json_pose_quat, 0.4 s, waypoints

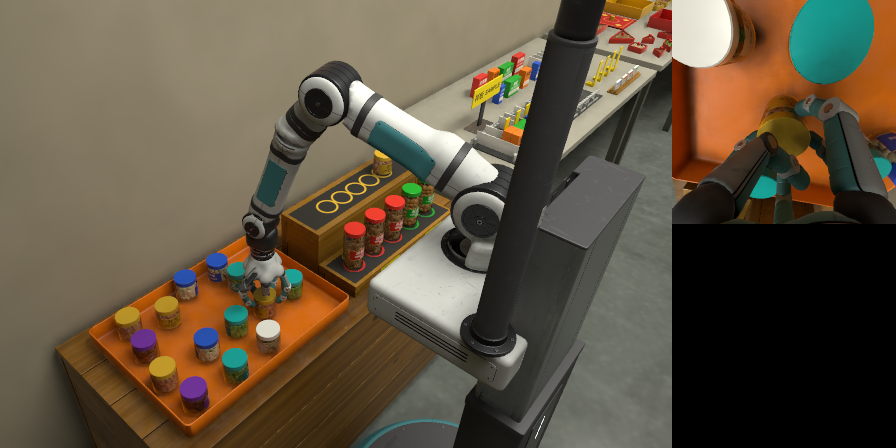R 556 113 64, 0 0 -100, 82 -58 0, 49, tips 0 28 100, 34 -12 148, 21 28 147, -20 28 147, -33 -11 148. Base. Camera -261 839 1141, 50 -62 -61, -76 -65 4
{"arm": {"position": [0.556, 0.113, 0.064], "rotation": [0.001, 0.889, 0.459, 0.002], "gripper": 0.049, "thumb": [0.000, 0.028, 0.100], "index": [0.034, -0.012, 0.148], "middle": [0.021, 0.028, 0.147], "ring": [-0.020, 0.028, 0.147], "little": [-0.033, -0.011, 0.148]}, "base": [0.000, 0.000, 0.000]}

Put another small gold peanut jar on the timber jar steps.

{"arm": {"position": [0.556, 0.105, 0.152], "rotation": [0.002, 0.844, 0.537, 0.003], "gripper": 0.034, "index": [0.016, -0.007, 0.141], "middle": [0.016, 0.021, 0.145], "ring": [-0.016, 0.023, 0.145], "little": [-0.016, -0.007, 0.141]}}
